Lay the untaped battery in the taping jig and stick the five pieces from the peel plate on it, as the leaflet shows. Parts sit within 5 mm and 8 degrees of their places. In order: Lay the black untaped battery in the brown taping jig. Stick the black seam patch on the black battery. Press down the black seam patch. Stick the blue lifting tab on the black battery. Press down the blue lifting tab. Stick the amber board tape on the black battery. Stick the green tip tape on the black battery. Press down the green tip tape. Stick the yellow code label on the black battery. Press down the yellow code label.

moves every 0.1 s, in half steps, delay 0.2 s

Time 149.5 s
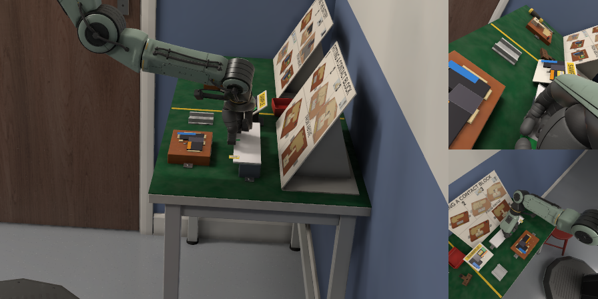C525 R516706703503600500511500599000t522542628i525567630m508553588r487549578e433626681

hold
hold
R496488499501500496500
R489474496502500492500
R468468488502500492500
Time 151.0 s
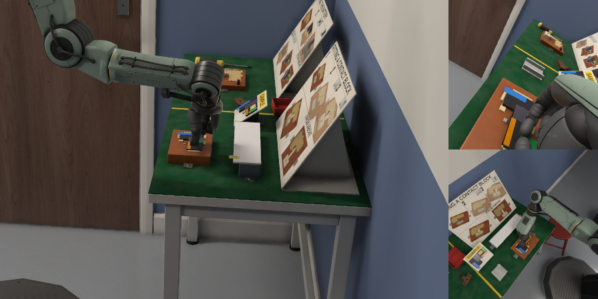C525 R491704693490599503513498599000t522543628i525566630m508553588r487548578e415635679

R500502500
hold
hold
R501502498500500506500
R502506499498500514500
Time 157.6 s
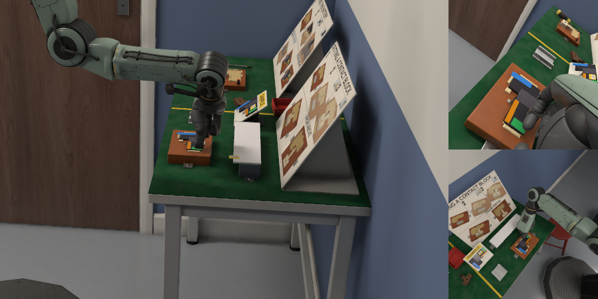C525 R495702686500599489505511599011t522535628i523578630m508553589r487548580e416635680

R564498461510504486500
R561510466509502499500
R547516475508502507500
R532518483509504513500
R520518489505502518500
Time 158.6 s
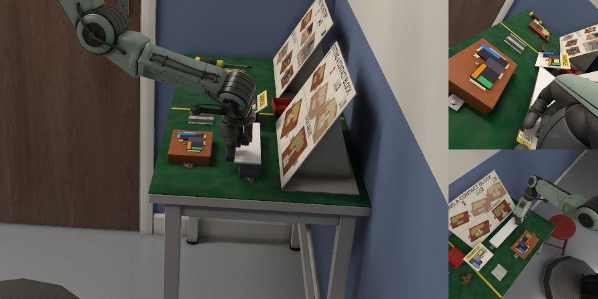C525 R515703675504600503511497599013t522534628i523579630m508553589r487548580e436623668

R503506505
R505512510500502500500
R505512510
R502512507
R501508502
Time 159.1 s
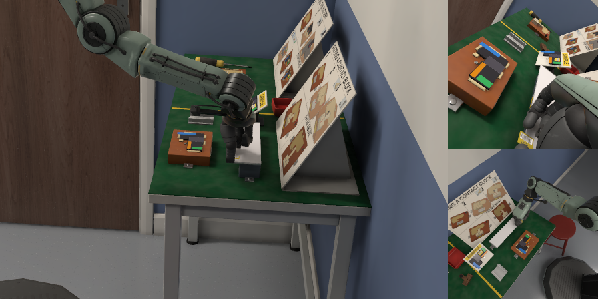C525 R515705677504600503511497599013t522534628i523579630m508553589r487548580e436623669

R500504500
hold
Rt501501500
Rt500504500i500496500
Rt500505500
Ri500496501
Ri500496501
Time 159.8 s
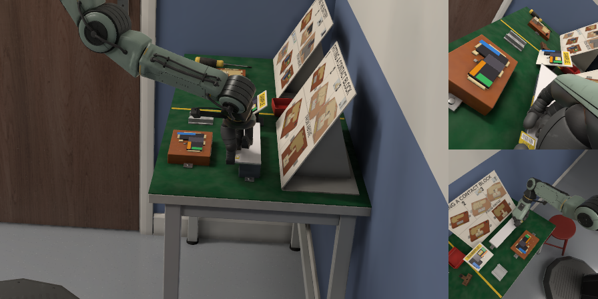C525 R515706677504600503512497599011t522535628i523579630m508553589r487548580e437622669

Ri500496501
Rt500501500i500495500
Rt500502500i500495500
Rt500503500i500495500
Rt500503500i500501500
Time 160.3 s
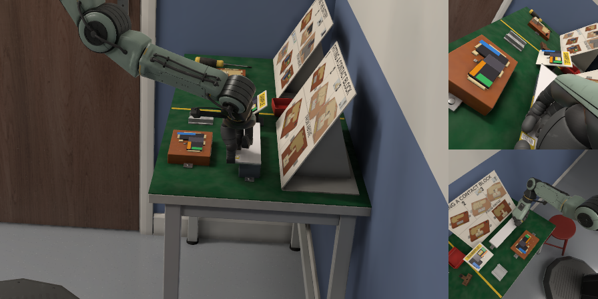C525 R515706677504600503511497599004t522539628i524572631m508553589r487548580e437622669

Rt500499500i500499500
Rt500500499i500498499m500500499r500500499
Rm500500497r500500497
Rt500501500
Rm500500497r500500497
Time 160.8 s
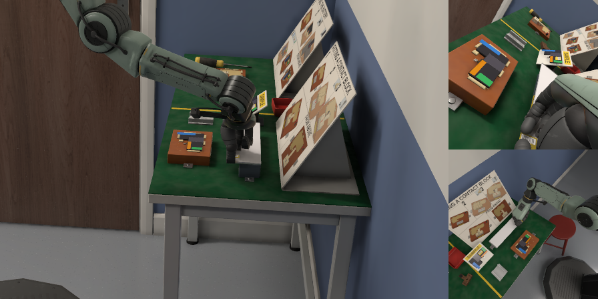C525 R515706677504600503512497599001t522540629i524569631m508553589r487548580e437622669

hold
hold
R497486503501506496500
R491472508502514492500i500499500
R481472515505524491500
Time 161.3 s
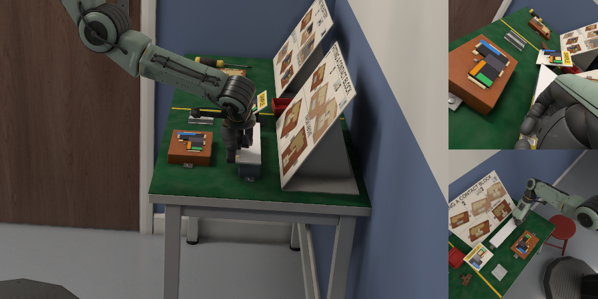C525 R515706677504600503512497599001t522541629i524568630m508553585r487549576e437622669

R476478522508536494500
R473484525509542497500i500499500m500500501r500500501
R475490526511546499500
R475496526512546502500
R475498528512546502500
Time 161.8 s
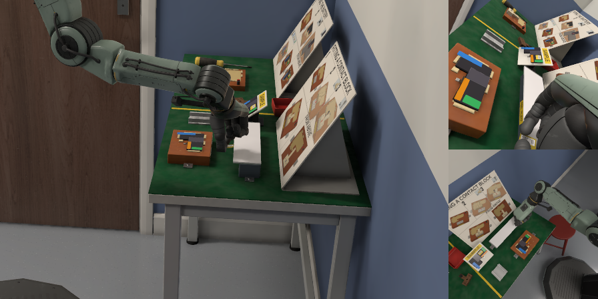C525 R511700682511599506537491593000t522541629i524568631m508553585r487549576e418634674

R475500528512546502500
R473502527511546504500
R473504525511546504500
R475506526511546504500r500500501
R476506524509546505500
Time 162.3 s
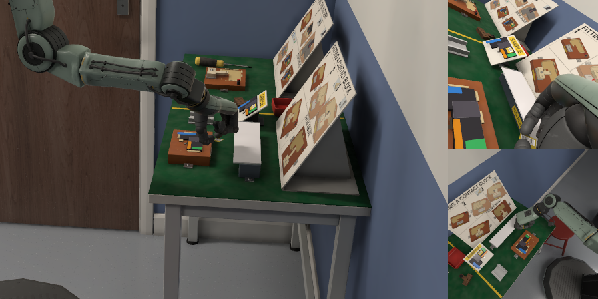C525 R504699689512599511573484566000t522541629i524568631m508553586r487549577e396640682

R476506524508546507500
R478508525508544507500
R480510523508542509500
R483512520507540511500
R486514517507538512500
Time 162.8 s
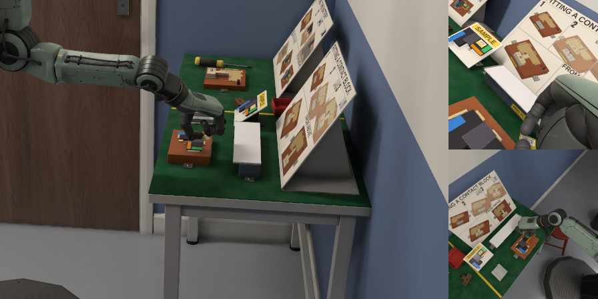C525 R498701696512598515595484528000t522541629i524568631m508553586r487549578e379642687

R487518515504536514500
R493520510504532516500
R496518505502524515500
hold
hold
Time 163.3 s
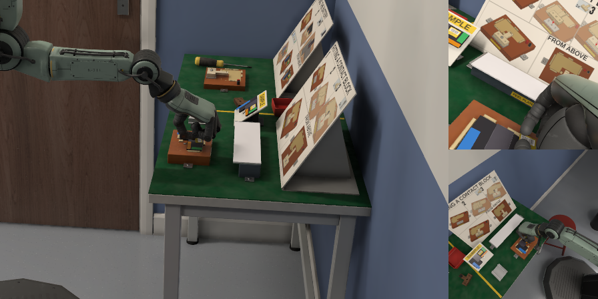C525 R494705700505598517600496492000t522541629i524568631m508553586r487549578e375642687

R500500500500500500500
hold
hold
R499504502498504499500
R499508502498506499500
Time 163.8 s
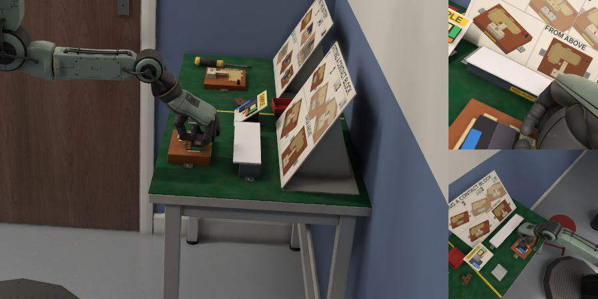C525 R494707700502599517599500487000t522541629i524568631m508553586r487549578e376642687

R499506502498504501500
Rm499500501
R500500500t500500499i500501500
R498500499t500498500i499505500m500500502r500500501
R496500499t500496500i499508500m500500502r500500502
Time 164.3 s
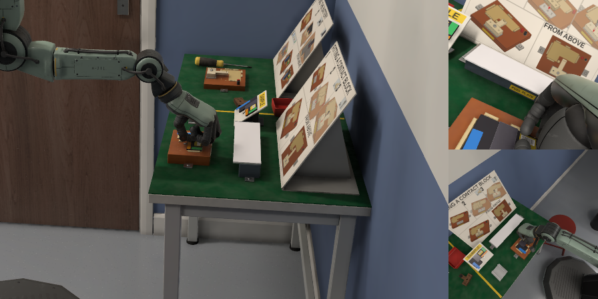C525 R494708701503599515599500484000t522541629i524568631m508553586r487549578e376642687

Ri499508500m500500502
Ri499505500
R499500502i500501500m500500501
hold
R500500500
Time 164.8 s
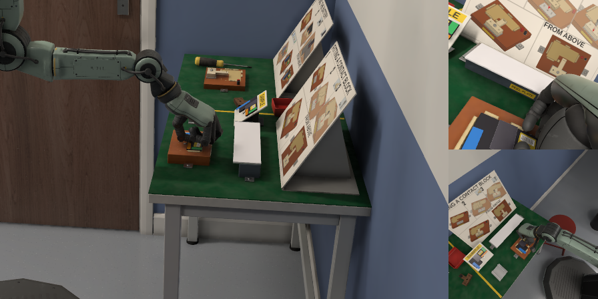C525 R493708700503599515599500484008t522537629i523576631m508553589r487549579e376642687

R498498499
R495488496501496504500
R489482495499492510500
R484486491497486516500
R480494490498482520500
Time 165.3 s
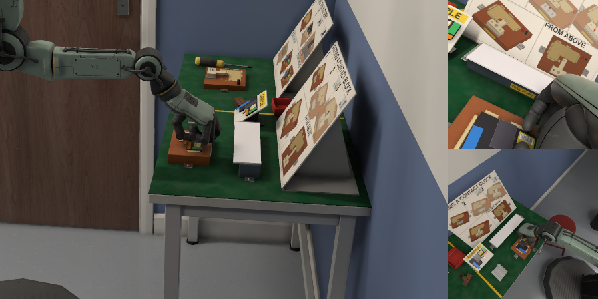C525 R492707700501599516599501485008t522537629i524576631m508552590r487549579e375642687

R483504493499486518500
R491512495498492512500
R495516496
R498512499
R500508500
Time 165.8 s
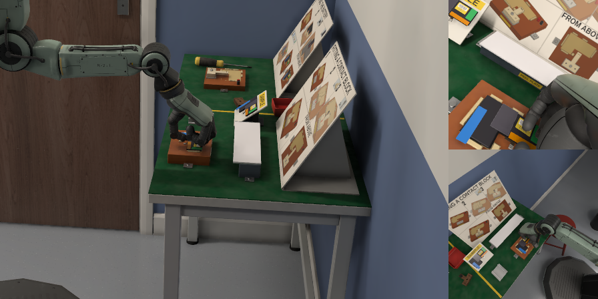C525 R487707698485598513599515497008t522537629i524576631m508552590r487549579e380642687

hold
R498502501
R498500501i499501501
Ri499501501
R500498500
